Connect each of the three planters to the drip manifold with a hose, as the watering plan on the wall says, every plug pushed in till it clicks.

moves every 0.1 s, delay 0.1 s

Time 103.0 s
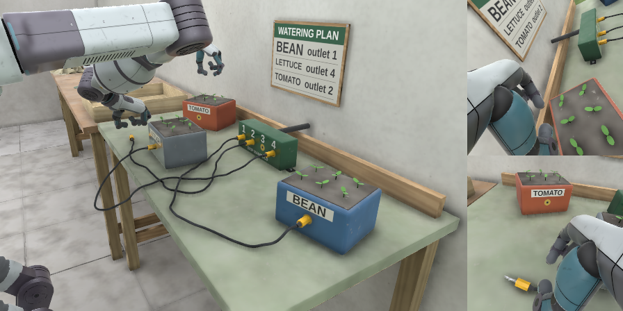C523 R404604555483591538590499543016t524532633i525584635m509554593e471509458 L475570630506600497412507546016t524468633i526416635m509446593e353524594

hold
hold
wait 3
R499500500
L501500500
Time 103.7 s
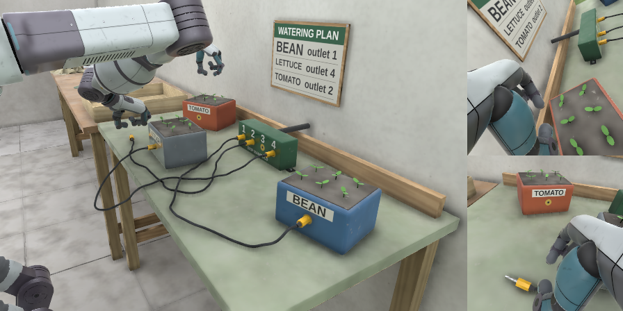C523 R404604556482591539591500543016t524532633i525584635m509554593e471509458 L475570630506600497412507546016t524468633i526416635m509446593e353524594

hold
hold
hold
R497507504500501500500e500518502
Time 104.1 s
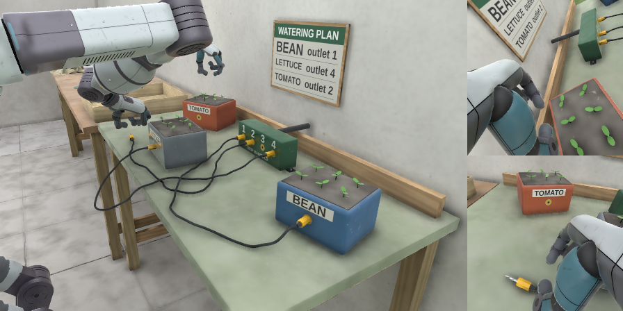C523 R403604556482591539591500542016t524532633i525584635m509554593e471509458 L475570630506600497412507546016t524468633i526416635m509446593e353524594

R494516508500503500500e499539504
R492525512500505500500e495556507
R491528515501506500500e491562507 L500501501
R493528512501505500500e490559503
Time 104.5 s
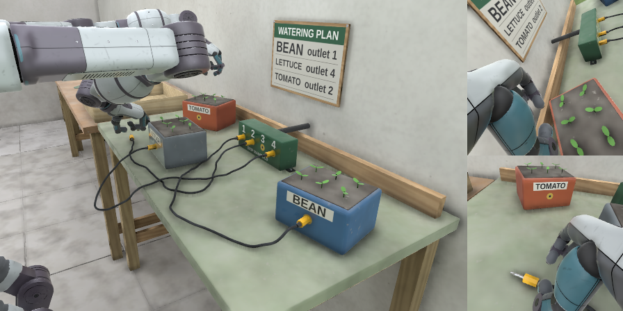C523 R401611559484591539593500538016t524532633i525584635m509554593e470523460 L475570630506600497412507546016t524468633i526416635m509446593e353524594

R496524508501504500500e492548499
R497520504e494536497
R498515502e495526497
R500508501e498513497
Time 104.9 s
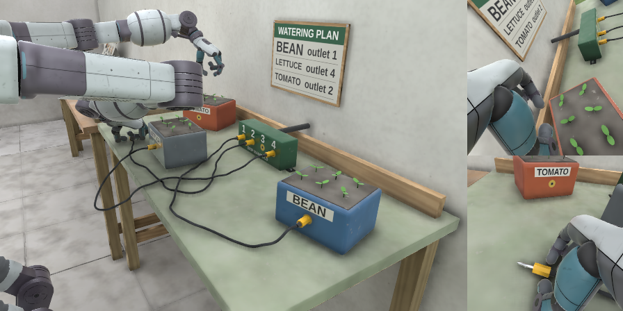C523 R399621563486590540594500534016t524532633i525584635m509554593e466545460 L475570630506600497412507546016t524468633i526416635m509446593e353525594

Re499506499
Rt500500501
hold
Rt500500501i500499501
Rt500504501i501496501
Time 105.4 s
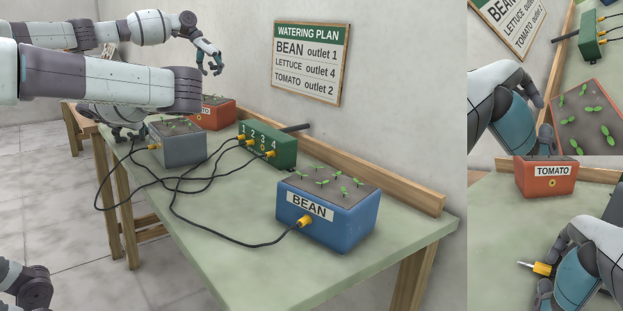C523 R399621563485590541594500534016t524533633i526584635m509554593e466548459 L475570630506600497412507547016t524468633i526416635m509446593e353524594

Ri501495500
Ri501495500
Rt499503500i500495500
Ri500495500
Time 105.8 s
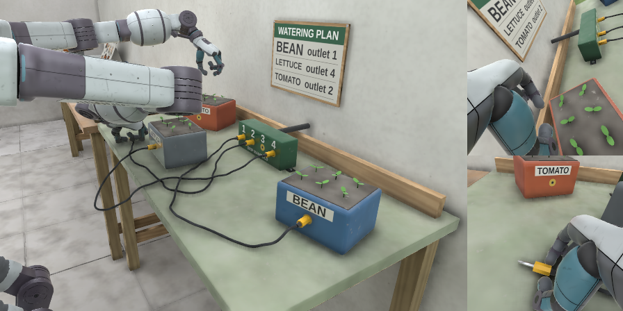C523 R398621563485590541594500534010t525536633i527578635m509554593e466548459 L475570630506600497412507546016t524468633i526416635m509446593e353524594

Rt499502500i500495500
Rt499503500i500495500
Rt499503501i500495501
R501504500t499502500i500497499
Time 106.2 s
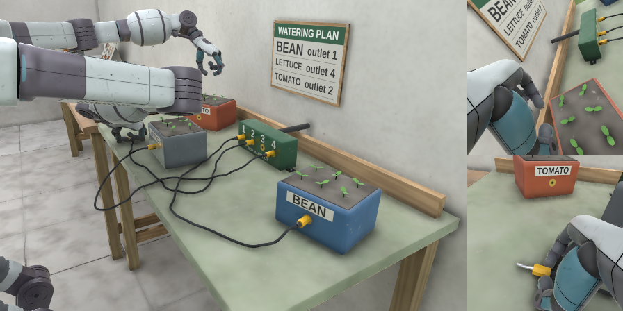C523 R399621563486590541594500534005t525538633i527573635m509554593e466548459 L475570630506600497412507546016t524468633i526416635m509446593e353524594

Rt500508497i502493496m500500497
Rt501513495i503488493m500499496
Rt500513495i502488493m500499496
Rt501514495i502487493m500500496
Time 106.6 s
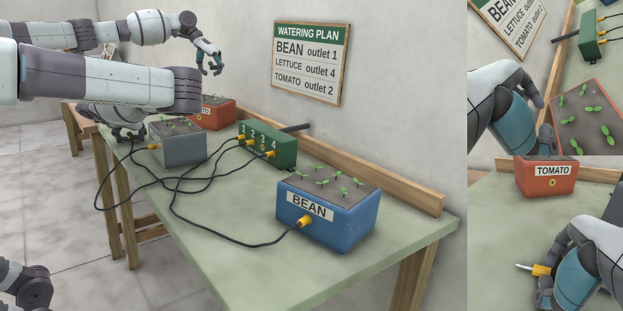C523 R398621563485590541594500534003t525539632i528571635m509554590e466548459 L475570630506600497412507546016t524468633i526416635m509446593e353524594

Rm500500496
Ri502488494m500500496
Rm500500496
R502498500e500503499
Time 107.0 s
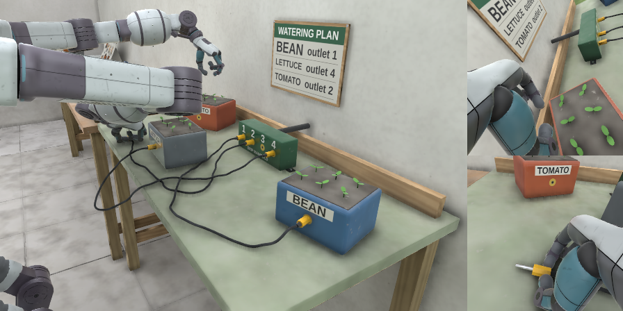C523 R398621563485590541594500534003t525539632i527571635m509554585e466548459 L475570630506600497412507546016t524468633i526416635m509446593e353524594

R502491500m500500496e501506496
R501482500t501512496i502489495e501510494
R500478500t501507498i502493497m500501497e501511493
R499481500t501506498i501494497e500506496
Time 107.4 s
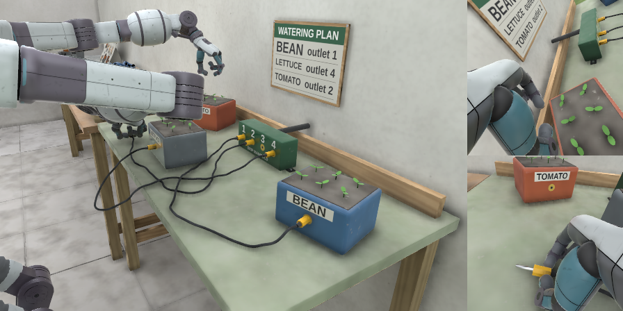C523 R399616563486590541594500533003t524539633i527571635m509554580e467550458 L475570630506600497412507546016t524468633i526416635m509446593e353524594

R499485501t501506498m500502499e500498500
R500493500m500501499e500497501
R500498500e500499501
Re500499501
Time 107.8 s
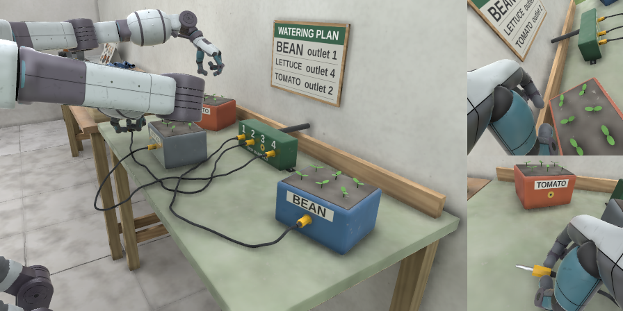C523 R399611563486590541594500534004t524539633i527571635m509556579e467551457 L475570630506600497412507546016t524468633i526416635m509446593e353524594

hold
R501499501
R505497503499503501500
R510494506499508502500e495511501
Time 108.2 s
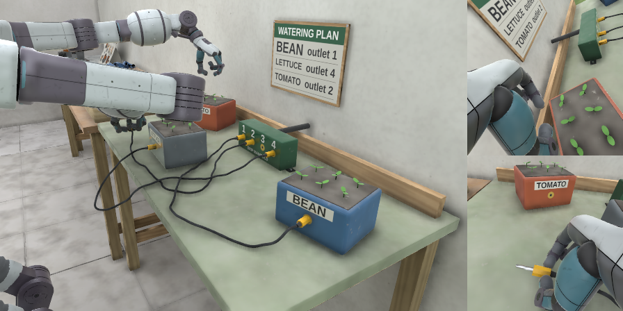C523 R399611563486590541594500533004t524539633i527571635m509556578e467551457 L475570630506600497412507547016t524468633i526416635m509446593e353524594

R515491510499512503500e493514502
R520488514499515504500t501507497e492508507
R523485516498517504500i501494497
R523486516498518505500t501508497i501493497
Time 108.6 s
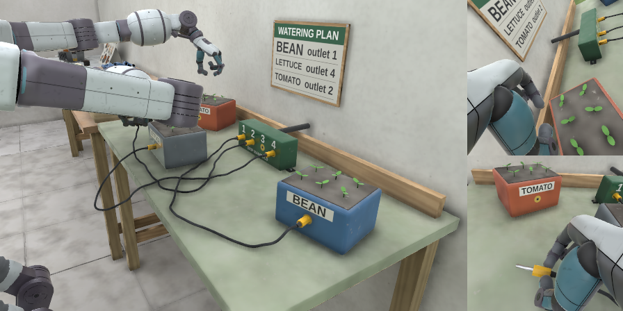C523 R407606568489590542599506514004t524539633i527571635m509556578e465554458 L475570630506600497412507546016t524468633i526416635m509446593e353524594

R525488515499518505500t502509496i502492496e492495511
R526491513499518504500t502511495i502490495e496481512
R529494512499518504500t502512495i502489494e499476511
R531497511500518505500t502513495i502488494e498488508 L500502500
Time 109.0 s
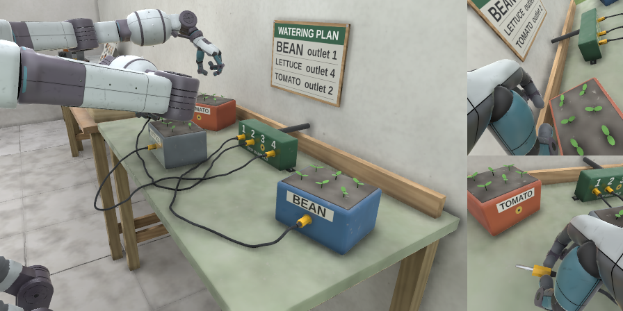C523 R418601574493590542598513487004t524539633i527571635m509556578e462551463 L475570630506600497412507546016t524468633i526416635m509446593e353524594

R533502509500518505500t502514494i502487493e498496504 L500511500
R535505507500518505500e500491503 L500522500
R537508505501518505500e501494502 L500534500
R537511505501518504500 L500540500
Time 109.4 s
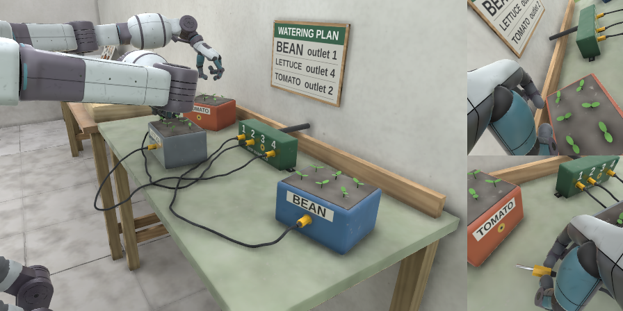C523 R433602578498590544590521461003t524540633i527571635m509556578e462546465 L475576630506600497412507546016t524468633i526416635m509446593e353526594

R537514507501517504500 L501538500e501515498
R534514509501514504500 L501530500e501510498
R525514510500509502500 L500522500
R514511511 L500517499t500500501
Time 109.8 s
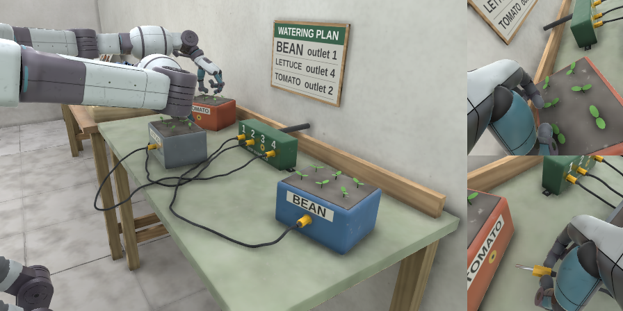C523 R448608582502590544577527442003t524540633i527571635m509556578e460549466 L475590630506600497412507546015t524467632i526417635m509446593e353533594

R506508508 L500517499t500501502
R503505504501500500500 L501517500
Rt502512495i502489495 Lt501501503m500500499
R502501501500500500500t502508497i502493497 Lt501499502i500503500m500500497
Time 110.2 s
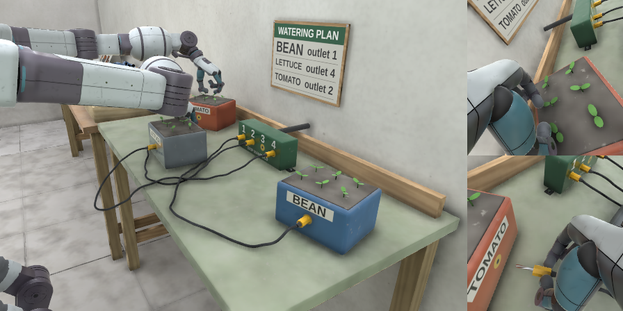C523 R450611584503589545576527441003t524540633i527571635m509556578e458550468 L474590630507600497412508546014t523466630i526416634m509446593e353534593

R502501503t502506498i501495498 L501516499t502496501i501505499m500501496
R505502508 L500515498m500500496
R508503512 L500512497t501497502m500500496
R509503513i501494497 Lt501500503i499500502m500500496
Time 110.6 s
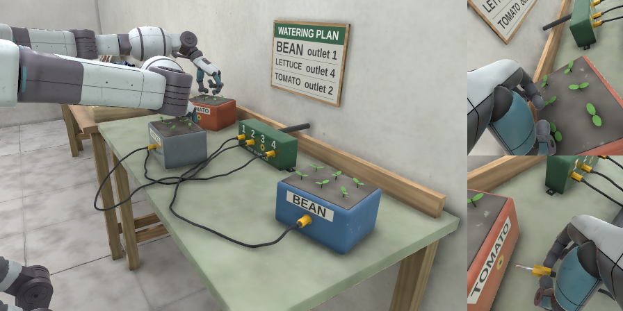C523 R451611586503589545576527441004t525539633i527572636m509556578e458549468 L474591630507600497412507546009t523463629i527421632m509446589e353534594

R508502511 Lt501502504i499498502m500500496
R507501508t501507497 L502511497i499497502m500500496
R505501505t501506497 L502511497t501504504m500499497
R504501506 Lt502504504i499496502m500499500
